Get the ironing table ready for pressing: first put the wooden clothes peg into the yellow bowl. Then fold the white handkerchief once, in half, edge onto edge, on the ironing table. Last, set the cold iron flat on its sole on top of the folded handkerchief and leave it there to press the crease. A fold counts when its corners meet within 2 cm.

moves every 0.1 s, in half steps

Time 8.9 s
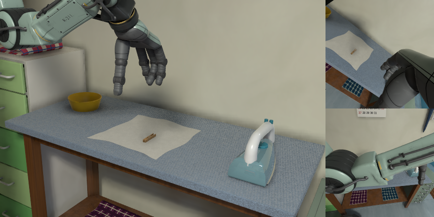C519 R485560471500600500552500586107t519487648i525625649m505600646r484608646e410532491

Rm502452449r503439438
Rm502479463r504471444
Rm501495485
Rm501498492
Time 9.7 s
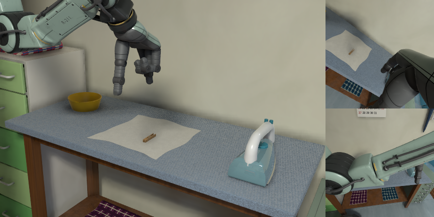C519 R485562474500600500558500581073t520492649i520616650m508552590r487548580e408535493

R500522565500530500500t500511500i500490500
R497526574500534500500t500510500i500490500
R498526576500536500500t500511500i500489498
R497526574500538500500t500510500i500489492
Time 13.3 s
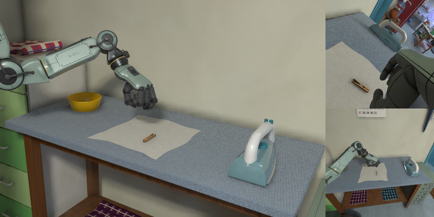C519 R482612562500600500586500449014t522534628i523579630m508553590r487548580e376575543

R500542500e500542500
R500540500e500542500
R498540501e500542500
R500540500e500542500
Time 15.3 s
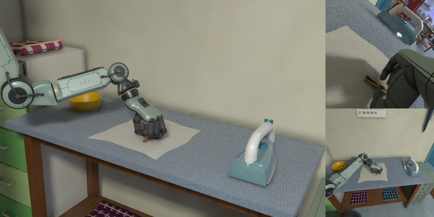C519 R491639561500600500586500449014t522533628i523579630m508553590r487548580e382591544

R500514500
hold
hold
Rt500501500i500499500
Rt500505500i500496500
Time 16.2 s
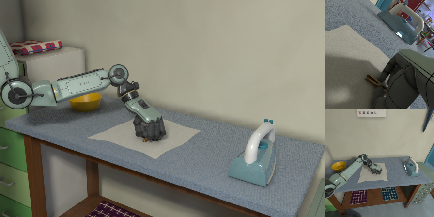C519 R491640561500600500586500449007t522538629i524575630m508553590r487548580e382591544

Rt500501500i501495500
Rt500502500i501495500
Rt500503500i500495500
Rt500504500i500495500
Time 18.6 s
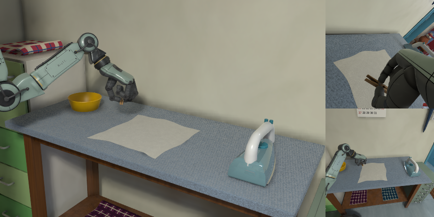C519 R463615592500600499600500496001t522541629i525568631m508554578r486550569e368594544

R451500556503464501500
R450500554502464499500
R450502554500462500500
R451500556501462502500
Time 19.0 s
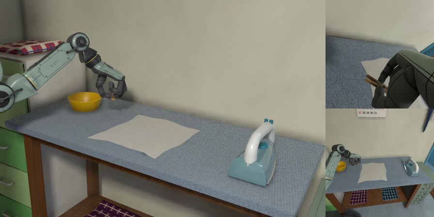C519 R453615602501600499598499520001t522541629i525568631m508554578r486550569e364595543

R451500556501464502500
R451502556503464501500
R450502554503464501500
R450500554501464502500
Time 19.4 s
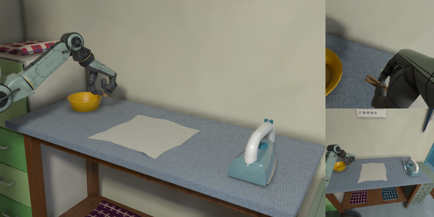C519 R442615615501600499588500547001t522541629i525568631m508554578r486550569e362595542

R451498556501464502500
R451500556501464502500
R451500556501464502500
R453500555503464501500
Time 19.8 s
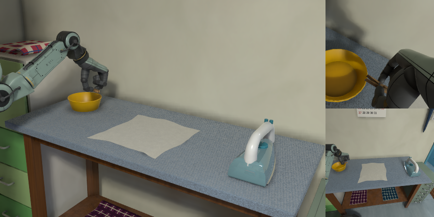C519 R430615628500600499570500572001t522541629i525568631m508554578r486550569e362595544

R451502556503464501500
R447508557501468502500
R448512559501474502500
R457516549503484501500
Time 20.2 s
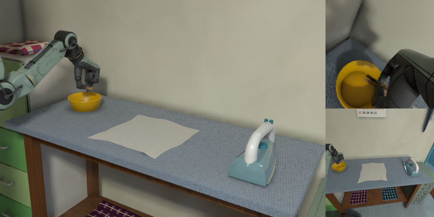C519 R418616641500600499551500586001t522541629i525568631m508554578r486550569e363594548

R468516534
R483510517500498500500
hold
hold
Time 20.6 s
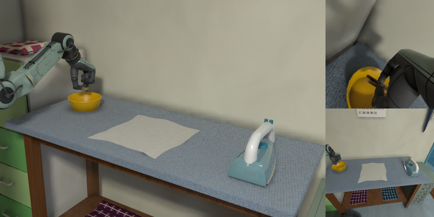C519 R414619646500600499548500588001t522541629i525568631m508554578r486550569e363594549

hold
R504522499
R506546500
R509562501
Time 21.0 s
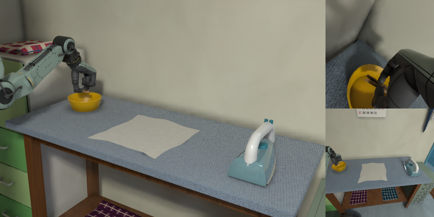C519 R414622645500600499548500588001t522541629i525568631m508554578r486550569e362594548

R511568500
R508558499
R504540499
R501530497
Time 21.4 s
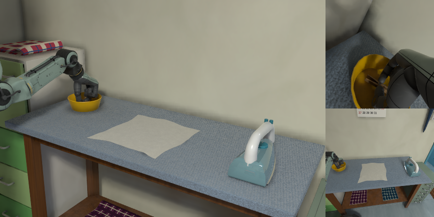C519 R416636646500600499548500588001t522541629i525568631m508554578r486550569e361595546

R499526498
R500516500
hold
hold
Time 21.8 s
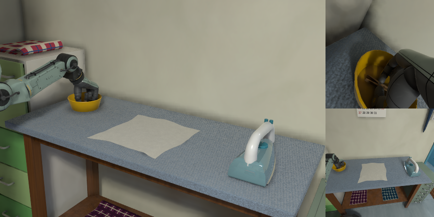C519 R416639645500600500548500588001t522541629i525568630m508554578r486550569e361595545

hold
Rt500502499i500498499
Rt501500500i500499500
Rt500499500i500501500
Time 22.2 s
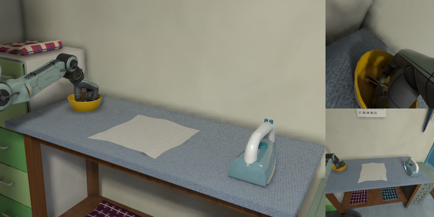C519 R416639645500600500548500588002t522540629i525568631m508554578r486550569e361595545

Rt500499500
Rt500499500i500502500
Rt500499500
Rt500494501i499506500m500500501r500500501
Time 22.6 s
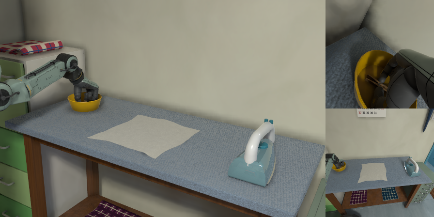C519 R416639645500600500548500588004t522539629i525570631m508554578r486550569e361595545

Rt500495500i499508500m500499505r500499505
Rt500498500i499506500m500500507r500499507
Rm500500507r500499507
R500492500t500502500m500499506r501499506
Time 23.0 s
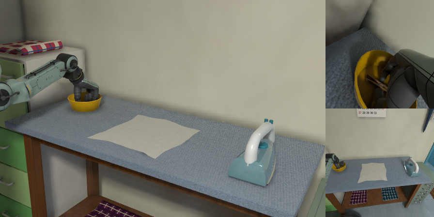C519 R416639645500600500548500588010t522536629i524577631m508553586r486549576e361595545

R500478500m500499504
R500462500
R500448500i500499500m500500502r500500501
R500438500m500500501
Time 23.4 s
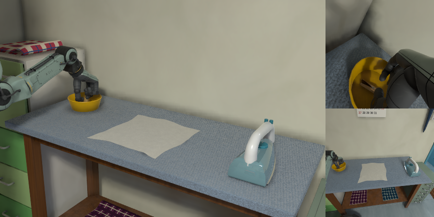C519 R416632645500600500548500588009t522537629i524577631m508552589r487548579e361595546

R500428500
R501432502
R501448502
R500470500
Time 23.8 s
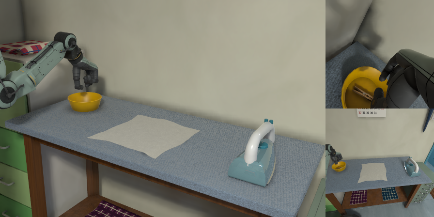C519 R416617645501600500548500588009t522537629i524576631m508552589r487548579e364594550

R500488500
hold
R500500500
hold
Rt500499501i500502502m500500501
Rt501492509i498511512m499501513r500499506
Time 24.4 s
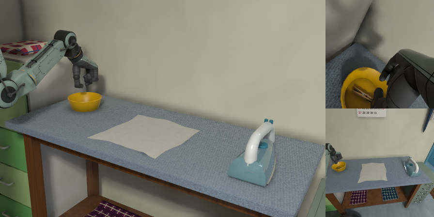C519 R416616645500600500548500588009t522537629i524576631m508552590r487548579e364594550

Rt501477518i500529519m498512537r499503531
Rt500461518i501541515m497545554r497534560
Rt498461510i504536506m498569545r495566558
Ri505520499m499561522r497567533
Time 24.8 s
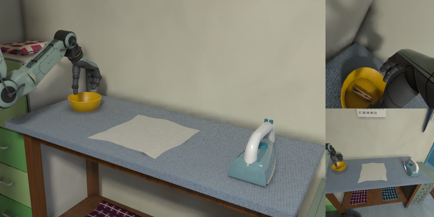C519 R416616645500600500548500588100t522495649i525622650m505605649r483592645e364594550

Rt498489499m500529504r501542507
Rt498495499m500511500r502518498
Rm500504500r501511499
R505500491t499506501i500494501m500497500r500498499
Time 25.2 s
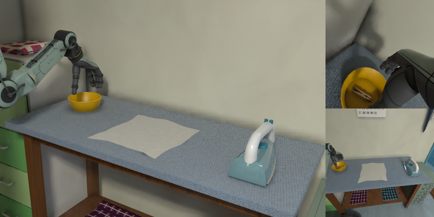C519 R416616645500600500548500588115t519487647i528625649m505625650r484624646e364594550

R518498474500496500500t500511501i500490501m500491500r500492500
R531498453500492500500t500513501i500488501m500488500r500489500
R545498435500488500500i500489500m500489500r500490500
R555496420500484500500t500506500i500490500m500489500r500490500
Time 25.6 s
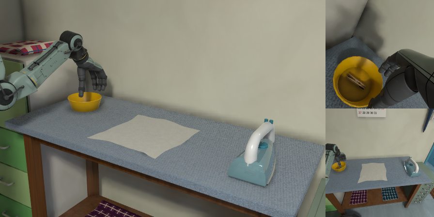C519 R424616634500600500541500591090t519502651i527610650m505611650r484610646e364594547

R559496414500484500500i500489500m500489500r500489500
R560498412500484500500t500501498i500489500m500489500r500489500
R560498414498484501500t500505500i500489500m500489500r500489500
R560500414498484501500t500508500i500489500m500489500r500490500
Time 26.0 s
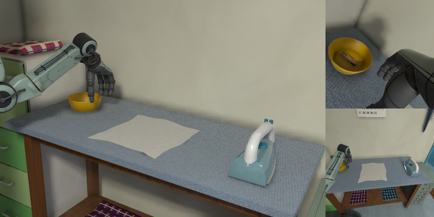C519 R438615615500600501529499596073t519505649i527596650m505597650r484596646e367594543

R560506414498486501500t500511500i500495500m500495500r500495500
R560510414498486501500t500511500i500496500m500495500r500497500
R560510414497486499500t500511500m500498500
R559512414497488499500t500503500i500496500m500497500
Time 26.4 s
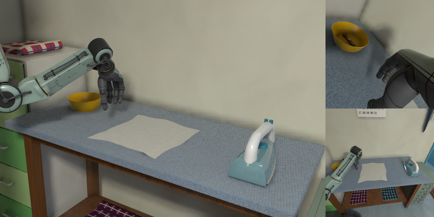C519 R449617598500600501520499598056t519517649i527591650m505591650r484592646e374593541

R559514414498488501500i500499500m500499500
R559514414498486501500t500501500
R560512414497486499500t500505500i500499500m500499500
R560512414497488499500t501514498i500493499m500497499
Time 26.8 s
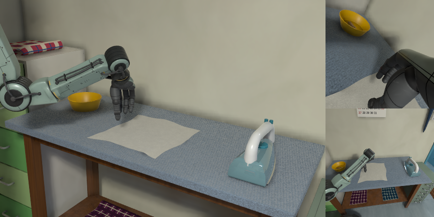C519 R463620579500600501509499600052t519519649i527590650m505590650r484592646e384591538

R559512414498488501500t500502500i500501500m500501500
R559512414498486501500
R559512414497486499500
R559512414499488498500t500498500
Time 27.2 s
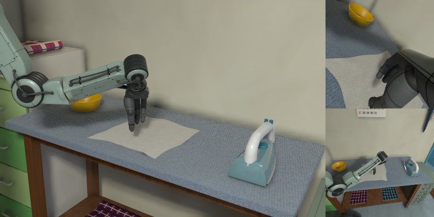C519 R478623558500600500498500600050t519522649i527591650m505591650r484592646e398585532

R559512414499488498500
R559510414497488499500
R558510417497488499500
R550514426497488499500
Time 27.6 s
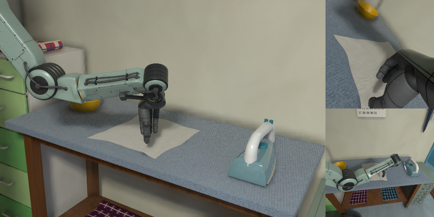C519 R491626539500600500488500599050t519522649i527591650m505591650r484592646e413576525

R538518444497488499500
R525526464499488498500
R512534482500486500500
R504536494498488501500
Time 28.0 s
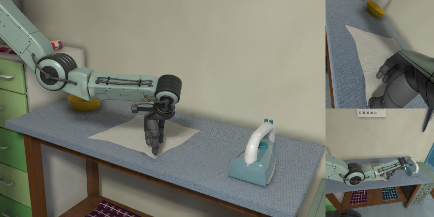C519 R495632532499600501478499598050t519522649i527591650m505591650r484592646e423567520

R500532500497492499500
R501526502
hold
R498512501
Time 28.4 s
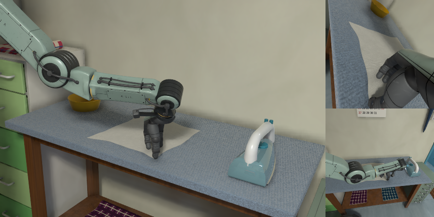C519 R496635532500600500476500597050t520522649i527590650m505591650r484592646e425565520

hold
hold
R497510503t500503500i500498500m500498500r500497500
R498506505t500505500i500495500m500495500r500495500
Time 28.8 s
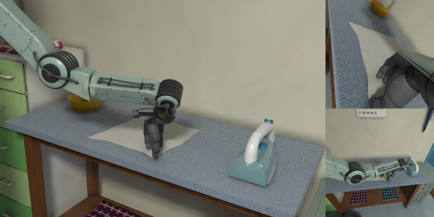C519 R496635533500600500476500597049t520522649i527590650m505590650r484590646e425566520

R497506508r500495500
R497506508t500505500i500496500m500495500r500495500
R497506508t500504500i500496500m500495500r499495500
R498506507t500504500i500496500m500496500r499495500
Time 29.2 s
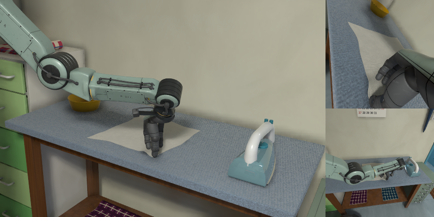C519 R495635534500600500476500597040t520526649i527585650m505584650r484585646e424567521

R498506507t500505500i500496500m500495500r500495500
R497506508i500496500m500495500r500495500
R497506508t500506500i500496500m500495500r500495500
R497506508i500496500m500495500r500495500
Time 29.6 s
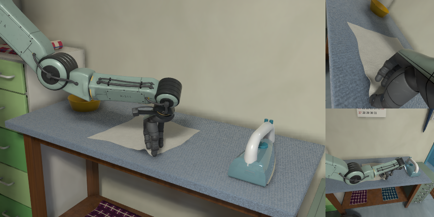C519 R495635535500600499476501597031t520529649i527579650m505578650r484578646e423567522

R497506508t500506499i500496500m500495500r500495500
R497506510t500507499i500496500m500495500r500495500
R497506510i500496500m500495500r500494500
R497506508t500505500i500497500m500495500r500494500
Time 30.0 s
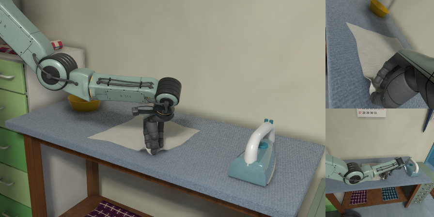C519 R495635537500600499476501597019t520534648i527574649m505571650r484571646e423568522

R497506508t500504500i500497500m500496500r500494500
R497506508t500505500i500497501m500495500r500494500
R496506510t500506500i500497501m500495500r500494500
R497504510t500507499i500496500m500495500r500494500
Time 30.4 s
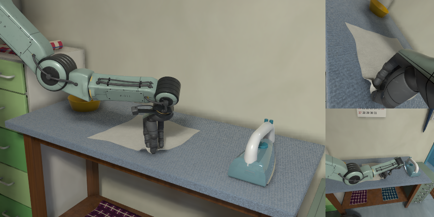C519 R494635538501600499476501597011t520537649i527568650m505565650r484564646e422568523

R503490507503508501500t500506500i500496500m500495500r500494500
R507472508503516501500t500507500i500496500m500495500
R517458515500524500500i500496500m500495500
R522454528500532500500t500506500i500495500m500496500
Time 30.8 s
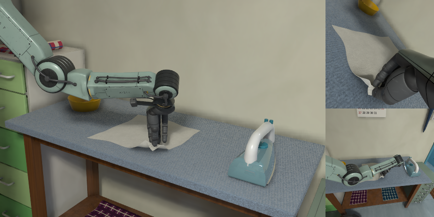C519 R497629541500600500490500599000t520544649i527564650m505559650r484559646e421570524

R525456537500536500500t500506500i500495500
R529460540500536500500t500506500i500495500
R531464541502538499500t500508499i500495499
R531472539502538499500t500506499i499496499
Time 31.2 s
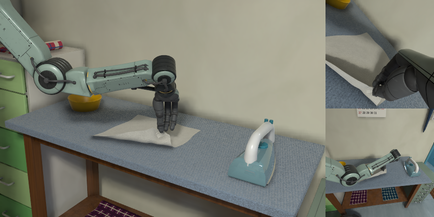C519 R503621549500600500515500599000t519546650i528563651m505558650r484559646e418572527

R529482540500538500500t501517494i499490496m500496498
R529488540499538498500t503528488i498483493m501493496
R529494540501538497500t504536484i498478491m501491495
R529498540501538497500
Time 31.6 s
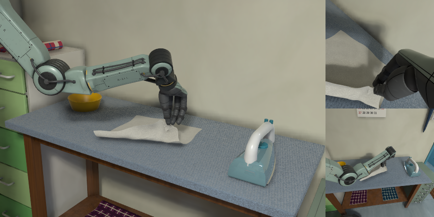C519 R510618559500600500546500589000t519552648i528562651m505557650r484559646e416574531

R529502540500536500500t505532485i498477490
R529502540500534500500
R527504541499532498500t505529486
R526506539499530498500
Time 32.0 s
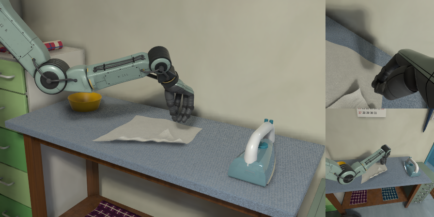C519 R516619568499600500567501574000t518554648i530560650m505558650r484559646e415575537

R521510532499526498500t501497501i497502500m500504500r500504500
R515510526499518498500
R508506514501510497500t501497501
Rt502506498i499494497m500499499
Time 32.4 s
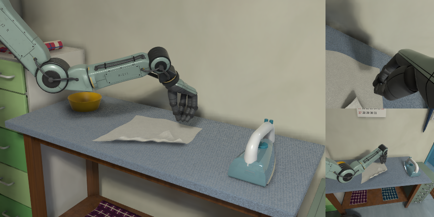C519 R519620572500600500576500565000t518552648i527564651m505561650r484562646e415575540

R499500498500500500500
R500500500t502503499i500496499m500499500
Rt501499499i500498499m500501500
Rt501499500
